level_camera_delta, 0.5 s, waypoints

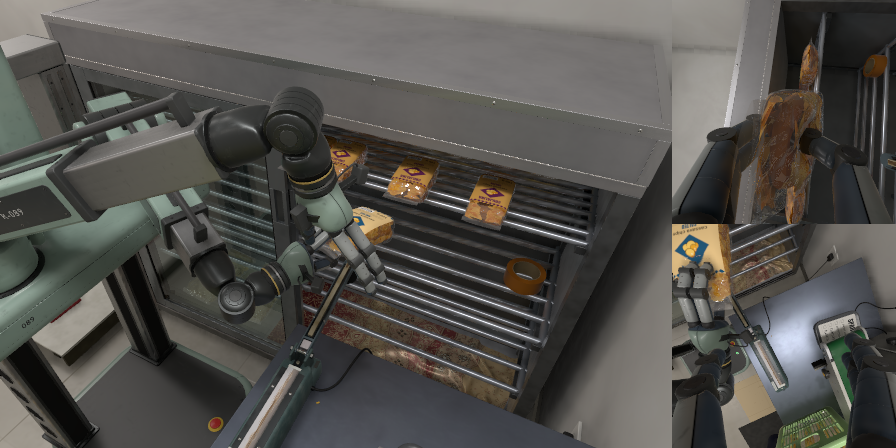R 7 476 504, 22 97 9, 67 -8 -74, 126, tips 0 -75 146, 12 74 147, -12 74 147. L 17 586 686, 79 -13 60, 12 99 7, 7, tips 0 14 144, 12 -10 145, -12 -10 145. Camera 899, 0 63 78, 100 0 0

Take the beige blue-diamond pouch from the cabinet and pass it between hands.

R545512513512554488500 L533502386504557491493t500494498i500505498m500505498
